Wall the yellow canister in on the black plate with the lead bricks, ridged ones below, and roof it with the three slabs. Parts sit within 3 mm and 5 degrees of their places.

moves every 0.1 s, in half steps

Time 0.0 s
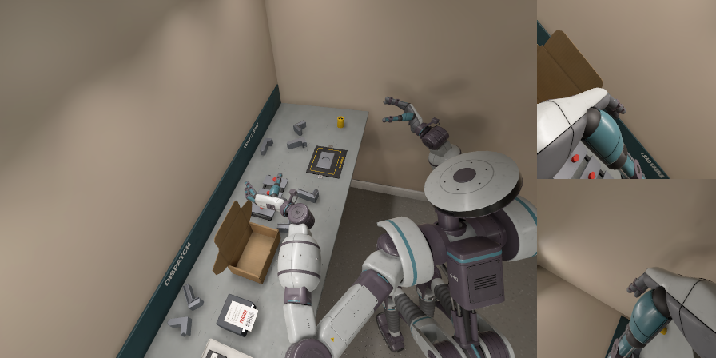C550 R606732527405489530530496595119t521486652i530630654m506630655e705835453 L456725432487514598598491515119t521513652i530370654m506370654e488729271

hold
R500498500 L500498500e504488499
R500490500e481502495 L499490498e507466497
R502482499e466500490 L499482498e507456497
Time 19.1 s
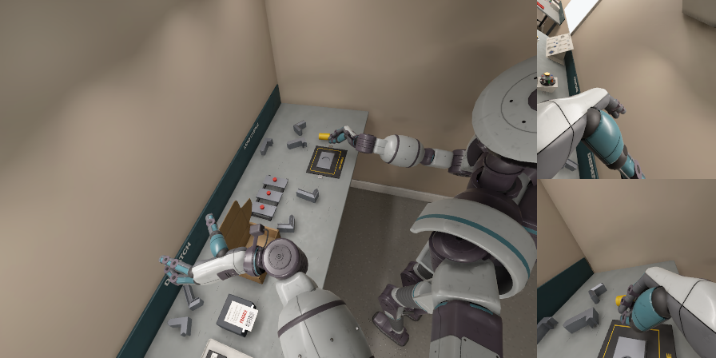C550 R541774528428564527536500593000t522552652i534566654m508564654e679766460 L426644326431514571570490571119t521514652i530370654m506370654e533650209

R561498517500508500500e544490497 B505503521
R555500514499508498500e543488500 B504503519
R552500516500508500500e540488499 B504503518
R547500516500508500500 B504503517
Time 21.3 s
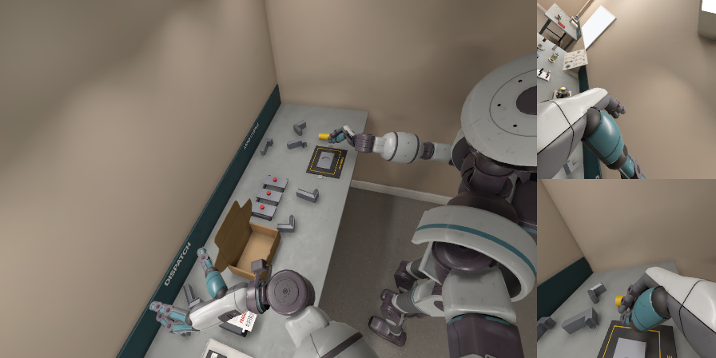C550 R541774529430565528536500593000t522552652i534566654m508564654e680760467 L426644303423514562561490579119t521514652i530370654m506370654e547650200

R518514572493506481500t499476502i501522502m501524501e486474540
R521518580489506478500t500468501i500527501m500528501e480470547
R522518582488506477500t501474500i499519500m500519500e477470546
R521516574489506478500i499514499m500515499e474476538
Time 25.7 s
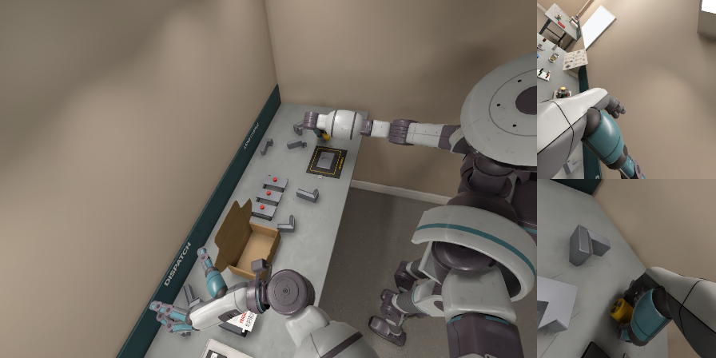C550 R535795560530595493525499597037t522529653i534586655m509586655e617738492 L426644303423514562561490579119t521514652i530370654m506370654e547650200

Ri500493500
Rt500506499i500495499m500496499
Rt502520496i499490497m500490497
Rt503532491i498485495m499485495
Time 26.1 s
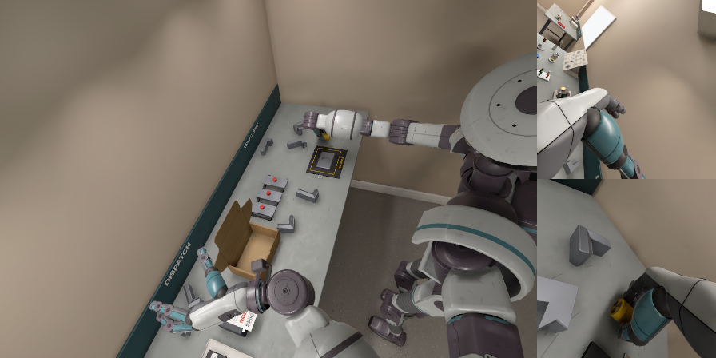C550 R535795560530595493525499597033t521530653i534584655m509585654e617738492 L426644304423514562561490579119t521514652i530370654m506370654e547650200

Rt503533490i498483495m499485495
R499500498t503533490i498482495m499484495
R499498498
R499494498
R500490500m499484494
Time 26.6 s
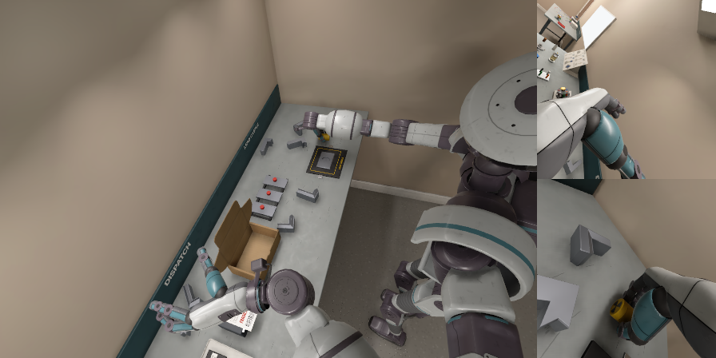C550 R535794560530595493525500597032t522531653i534583655m509584654e617738492 L426644304423514562561490579119t521514652i530370654m506370654e548650200

Rt503530491i498484495m499486495
Rt503533489i497483495m499484494
hold
hold
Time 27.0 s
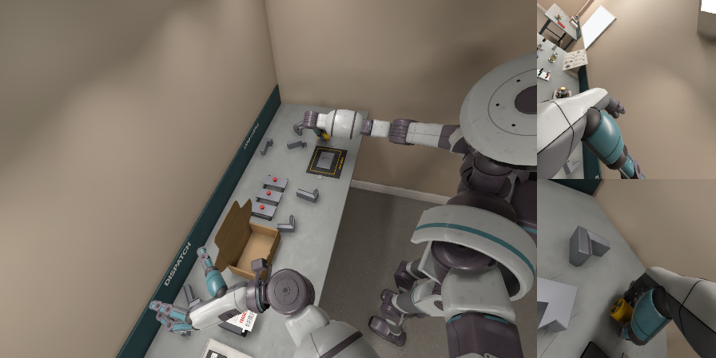C550 R535794560530595493525500597032t522531653i533583655m509584654e617738492 L426644304423514562561490579119t521514652i530370654m506370654e548650200

R501486497501500504500m499485494
R501476493501500508500
R504472488503502514500
R504474483505502517500
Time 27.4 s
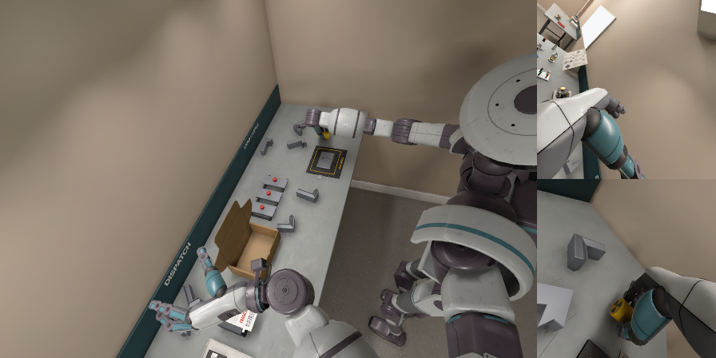C550 R534790559525597494526500597032t522531653i533583655m509584654e621738493 L426644304423514562561490578119t521514652i530370654m506370654e548650200

R506474476506502521500
R504472473507502527500e559514498
R507476469508502531500e569518494
R508480462509502533500e570524487
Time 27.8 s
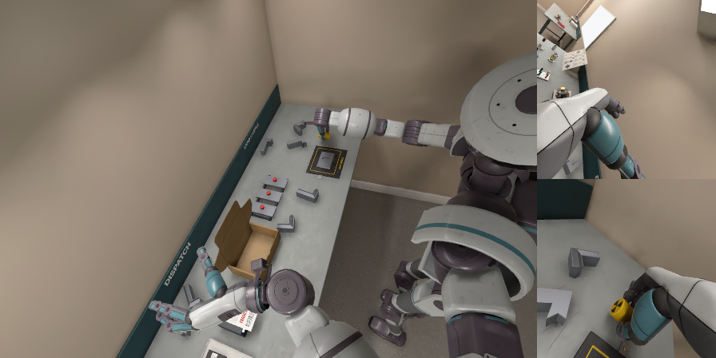C550 R535785553503600500527499596032t522531653i533583655m509584654e633742492 L426644304423514562561490578119t521514652i530370654m506370654e548650199

R509482458510504535500e572528482
R507480458510504537500
R509480458510504537500
R508486456510502537500
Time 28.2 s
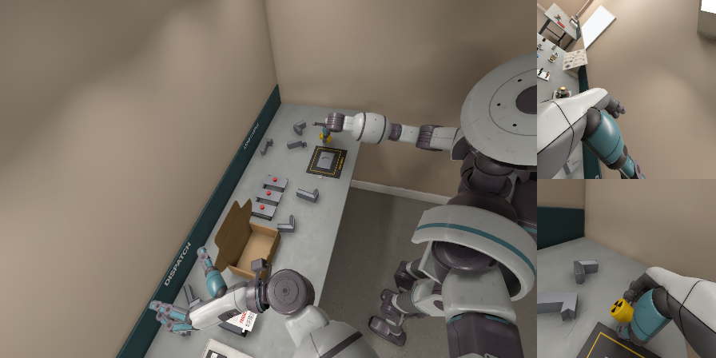C550 R535783546480598506529500596032t522531653i533583655m508584654e648748488 L426644304423514562561490578119t521514652i530370654m506370654e548650199

R508486456512502536500
R508486456512504536500
R508488456512504536500e564522466
R507490454512502536500e560522463
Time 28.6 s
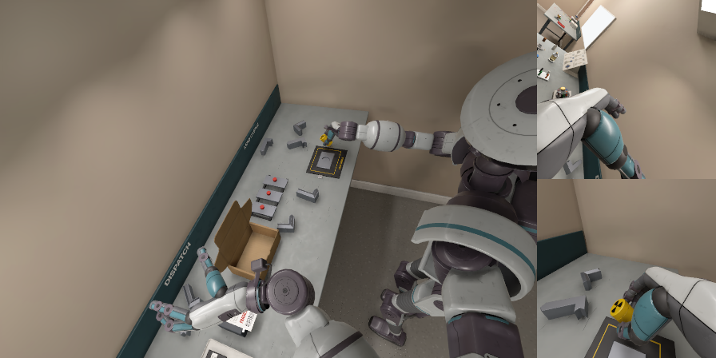C550 R536780536452586516531499595032t521531653i533583655m508584654e662754481 L426644304423514562561490578119t521514652i530370654m506370654e548650200

R506492455512502536500e556524458
R506494455512502536500e552528451
R506494457512504536500e548528448
R507496454512504536500e545530441
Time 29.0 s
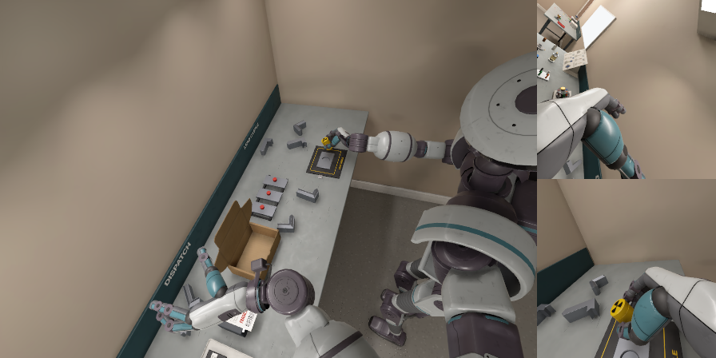C550 R536778527432570524533500594032t521531653i533583655m508584654e674759471 L426644304423514562561490578119t521514652i530370654m506370654e548650200

R506496455515504537500e539534435
R504500455514502535500e534536430
R504508457513502533500e527536427
R502504462513502532500e519534430
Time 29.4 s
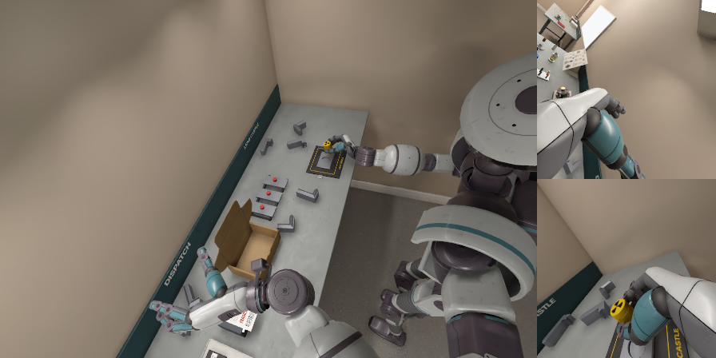C550 R536777519418548531535500594032t521531653i533583655m508584654e681766457 L426644304423514562561490578119t521514652i530370654m506370654e548650200

R503510464510502526500e512530433
R502518467509502522500e507528437
R501520476507502519500e502524445
R502528484505502513500e501520454
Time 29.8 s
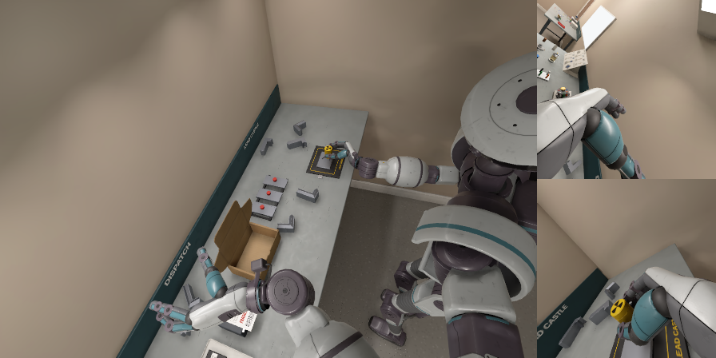C550 R536781513412534534536500593032t520531653i533583655m508584654e683772445 L426644304423514562561490579119t521514652i530370654m506370654e548650200

R501518493503500507500e500512474
Re499504492
hold
hold
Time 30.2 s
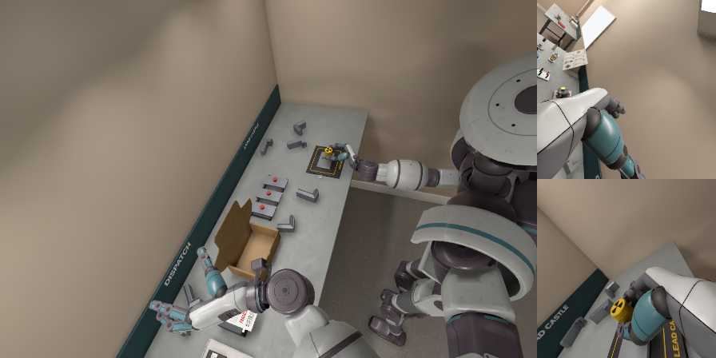C550 R536783513411531534536500593032t520531653i533583655m508584654e683774441 L426644304423514562561490579119t521514652i530370654m506370654e548650200

hold
hold
R498498501497500499500
R493502505494500496500
R488506507494500496500
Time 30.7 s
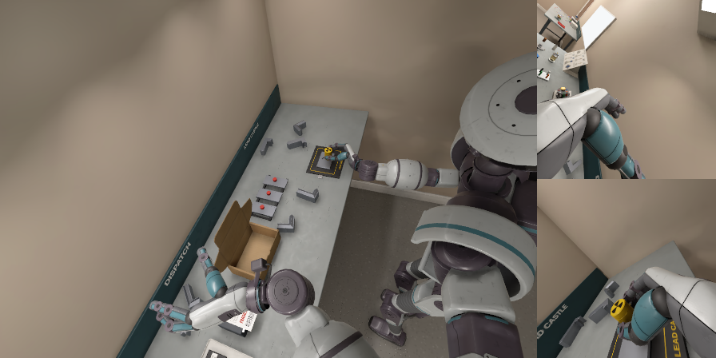C550 R535783513412533534536501593032t520531653i533583655m508584654e683774442 L426644304423514562561490579119t521514652i530370654m506370654e548650200

R486510508497500497500
R487510505e484502509
R489508504e488500507
R494510502e492502501
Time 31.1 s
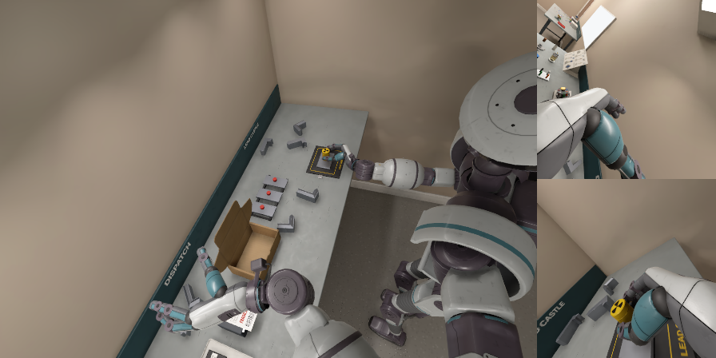C550 R532786515412535533536502593032t520531653i533583655m508584654e679774444 L426644304423514562561490579119t521514652i530370654m506370654e547650200

R499512498e496502495
R503516497e498502494
R500510500500500500500e499502496
R500508500e497502499
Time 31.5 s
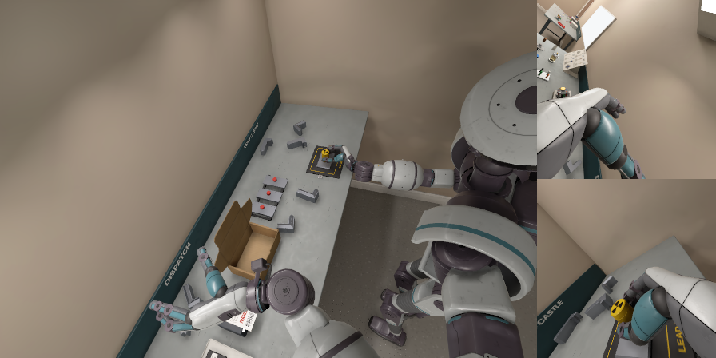C550 R532789515412535533536502593032t520531653i533583655m508584654e679774443 L426644304423514562561490579119t521514652i530370654m506370654e548650200

R501506497e499502498
Re499500498
hold
hold
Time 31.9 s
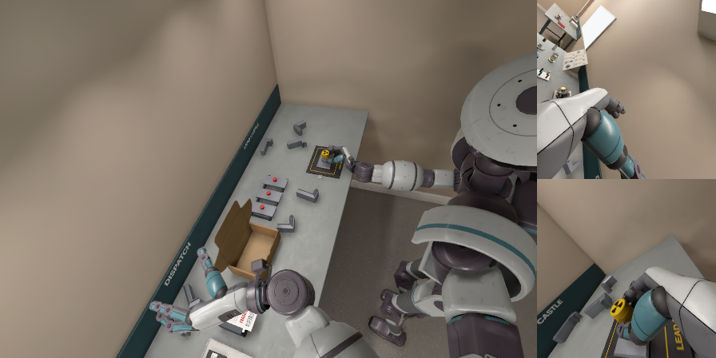C550 R532790514412535533536502593032t521531653i533583655m508584654e679775442 L426644303423514562561490579119t521514652i530370654m506370654e547650200

hold
R500498500
hold
Rt505533489
hold
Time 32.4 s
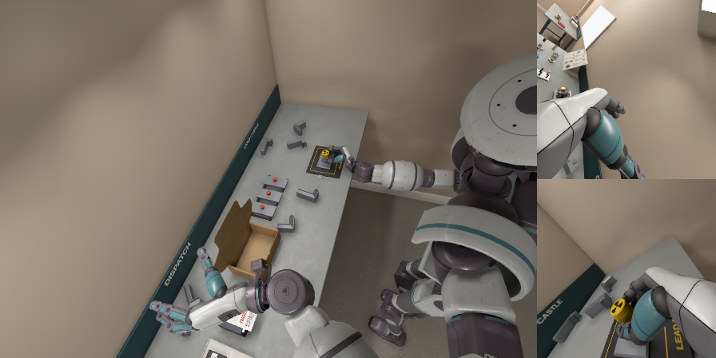C550 R532790514412535533536502593032t521531653i533583655m509584654e679775442 L426644304423514562561490579119t521514652i530370654m506370654e547650200

R498500501t504528491i499486496m500486495
Rt502512497i499494498m500494498
R500500500t499500500i499500500m499500500
Rt500499500i500501500m499501500
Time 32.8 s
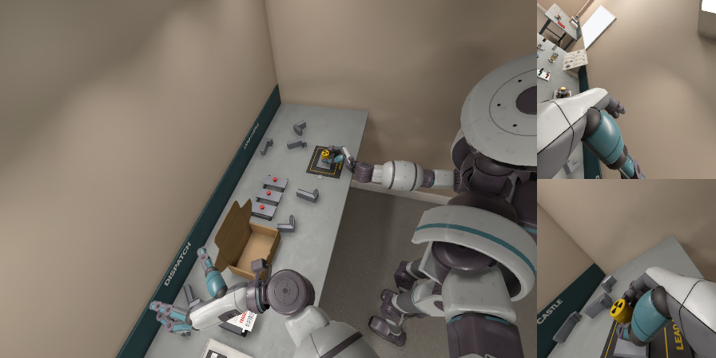C550 R532790514412535533536502593035t520529653i533584655m508585654e679775442 L426644304423514562561490579119t521514652i530370654m506370654e547650200

Ri500501500m500501500
Ri500501500m500501500
Rt501499500i500503500m500502500
Rt501495500i500507500m500506500
Rt501492500i500509500m500509500
Rt500492500i500508500m501508500
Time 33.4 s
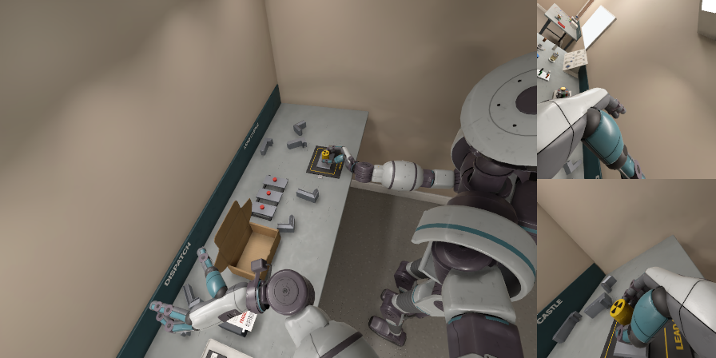C550 R532790514412535533536502593043t521525653i533589655m508590655e679775442 L426644304423514562561490579119t521514652i530370654m506370654e547650200

Rt500496500m501504500
Rt500499500
hold
Rt500501500
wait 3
Li501500500
Li502500500m501500500
Li503500500m503500500
hold
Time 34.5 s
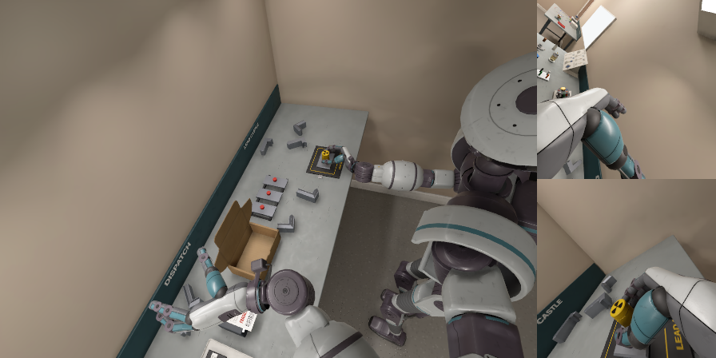C550 R532790514412535533536502593054t521521653i533595655m509596655e679775442 L426644304423514562561490579119t521514652i532371654m507370654e547650200

hold
Li501500500
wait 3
L501502502502500499500
L500504506503502497500
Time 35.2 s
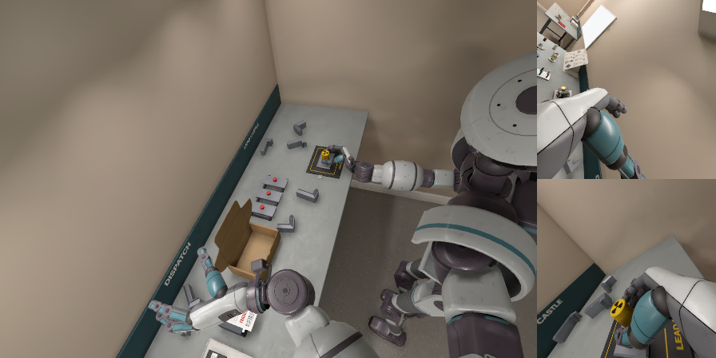C550 R532790514412535533536502593054t521521653i533595655m509596655e679775442 L426644304423514562561489578119t521514652i534371654m509370654e547650200

L498508512507504495500
L496512517508506493500
L497516520512510491500
L497518525515512490500
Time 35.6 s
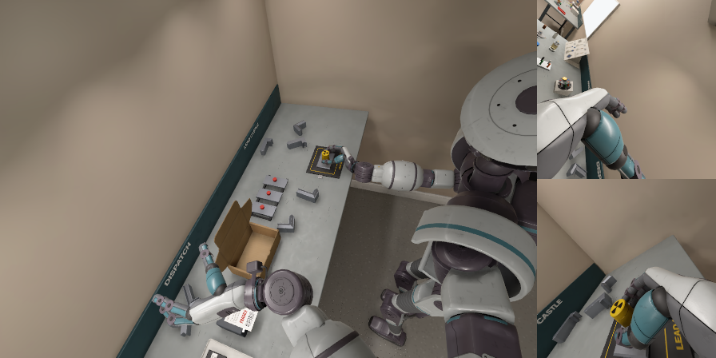C550 R532790514412535533536502593054t521521653i533595655m509596655e679775442 L426647308427513567565481574119t521514652i534371654m509370654e546650200

L499520530518512486500
L502522536521514483500
L501522540525516481500
L503522544529516480500
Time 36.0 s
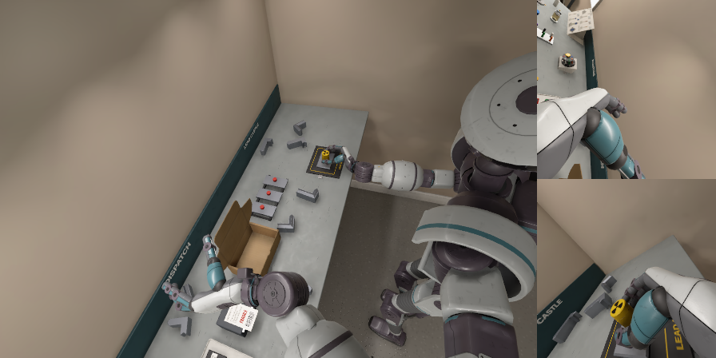C550 R532790514412535533536502593054t521521653i533595655m509596655e679775442 L426651316436509576568461562119t521514652i534371654m509370654e544652201

L505520550532518477500
L506518553535518475500
L507514555539518474500
L510510556543520472500
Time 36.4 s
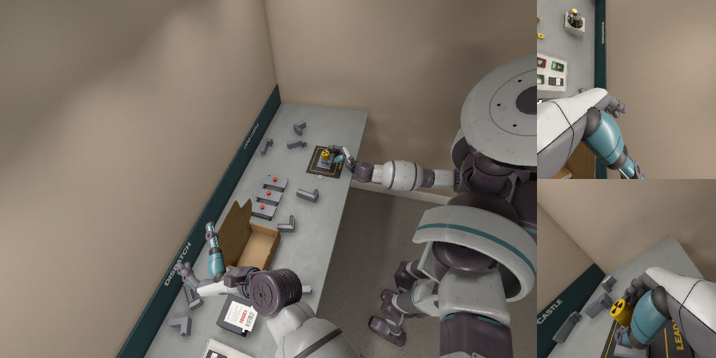C550 R532790514412535533536502593054t521521653i533595655m509596655e679775442 L428654328447497585566435539119t521514652i534371654m509370654e539654202

L510502558546520471500
L512494558549518467500
L512488556553518466500e477504512
L508480553555518465500e477502512
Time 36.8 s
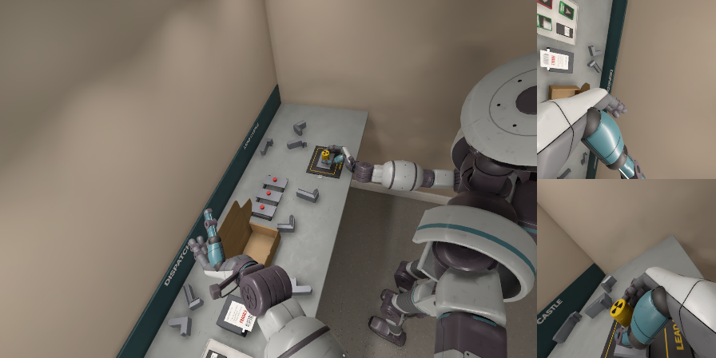C550 R532790514412535533536502593054t521521653i533595655m509596655e679775442 L430652340456476586551414502119t521514652i534371654m509370654e535656204

L505472550559516464500
L500464543562514462500
L494458535563512459500
L487452527565510459500
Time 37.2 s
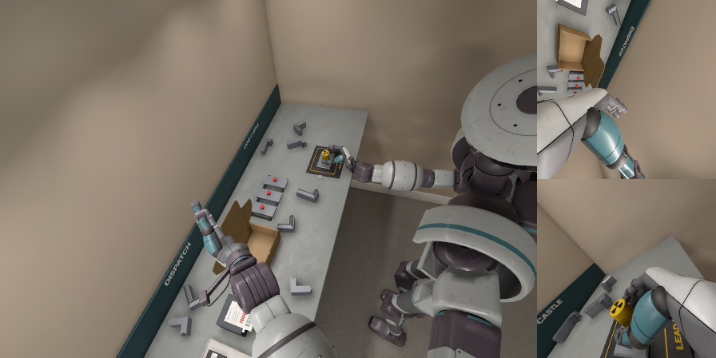C550 R532790514412535533536502593054t521521653i533595655m509596655e679775442 L429643348453451574524413458119t521514652i534371654m509370654e529658206

L478450520569508457500
L468450511571506456500
L459452499570502455500
L451456490570500455500
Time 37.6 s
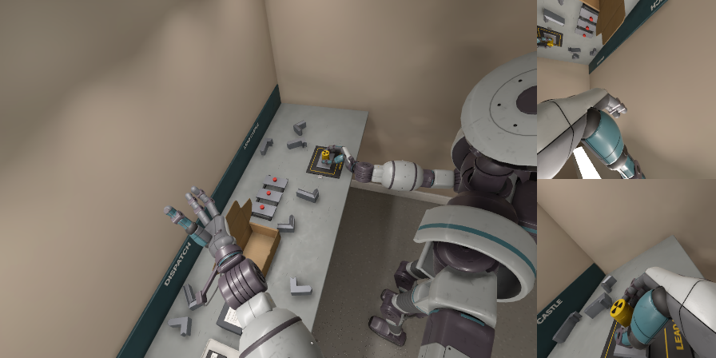C550 R532790514412535533536502593054t521521653i533595655m509596655e679775442 L421632348437438546498442419119t521514652i534371654m509370654e522661209

L440466479572496454500
L432474471571494452500
L424488461571490450500
L420500457571488450500
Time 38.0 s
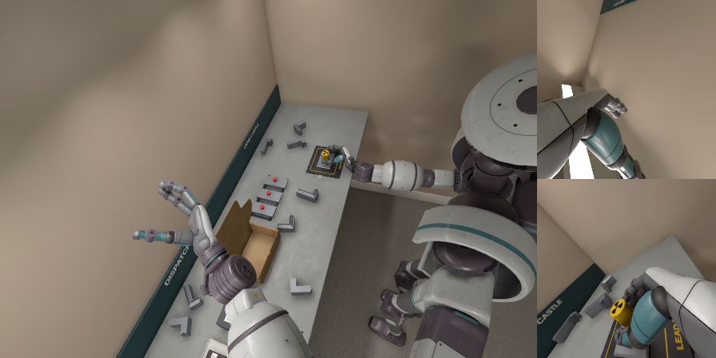C550 R532790514412535533536502593054t521521653i533595655m509596655e679775442 L406627339415449511491493401119t521514652i534371654m509370654e516663213

L419518453569484451500
L420534450566482450500
L423550449563480449500
L428564449562476449500
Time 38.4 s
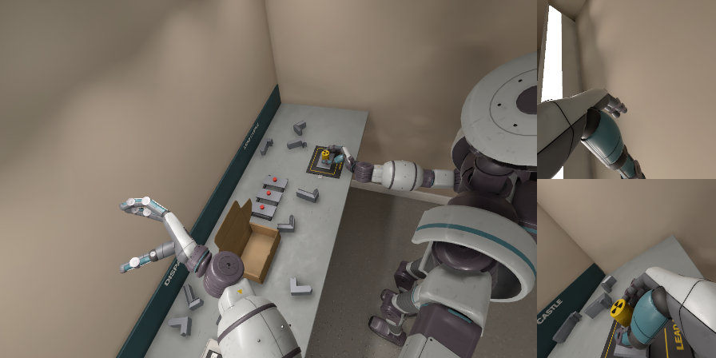C550 R532790514412535533536502593054t521521653i533595655m509596655e679775442 L391635329403478486506535407119t521514652i534371654m509370654e510665218

L435576451557474449500
L445588455555472448500
L456596460551470449500
L466604464547470451500
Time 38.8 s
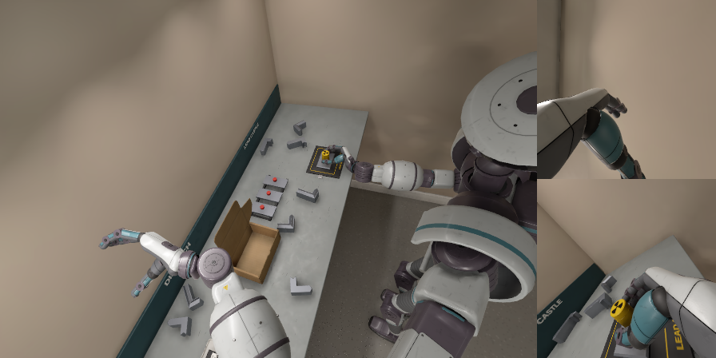C550 R532790514412535533536502593054t521521653i533595655m509596655e679775442 L379654318408523467540561431119t521514652i534371654m509370654e504668223

L477604468545468452500e472504526
L488602475543468451500e474504526
L496602478546464449500e470504532
L502598488543466451500e468506534
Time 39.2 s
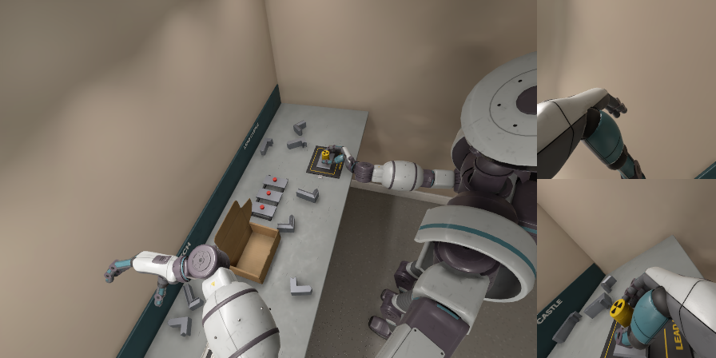C550 R532790514412535533536502593054t521521653i533595655m509596655e679775442 L377680312435567464576557469119t521514652i534371654m509370654e499670228

L505578496537468457500e471506531
L510570503536468460500e470506533
L514558507534468462500e469504536
L515544511532468466500e471502535
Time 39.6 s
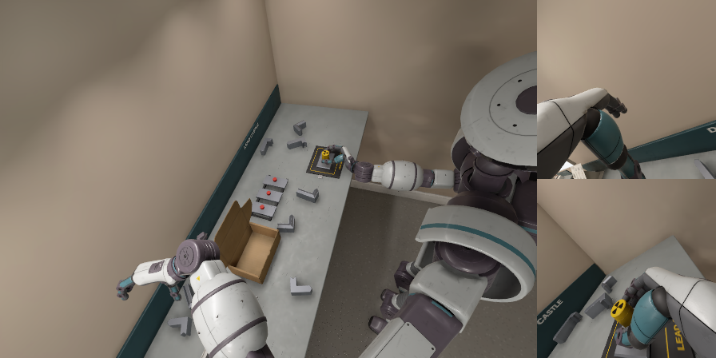C550 R532789514412535533536502593054t521521653i533595655m509596655e679775442 L379693313460587472591540497119t521514652i534371654m509370654e493671234

L516540517528470467500e473502535
L516528519527472470500e476500531
L517520521526474472500e478498530
L518520523523476476500e479500528
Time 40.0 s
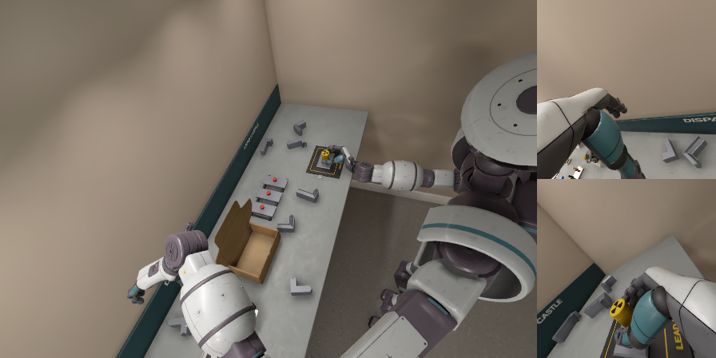C550 R532790514412535533536502593054t521521653i533595655m509596655e679775442 L385702318488599488596515525119t521514652i534371654m509370654e488671240

L516510524520478479500e481498527
L515508520516480481500
L514502518514482481500
L513504516511484485500
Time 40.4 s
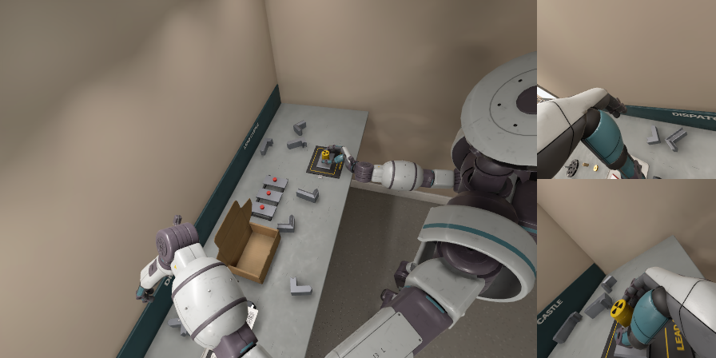C550 R532789514412535533536502593054t521521653i533595655m509596655e679775442 L388703322501600498593500538119t521514652i534371654m509370654e484671245

R500502500 L510502515508488488500
L509500512507490491500
L506500509505494491500
L504500505502496495500
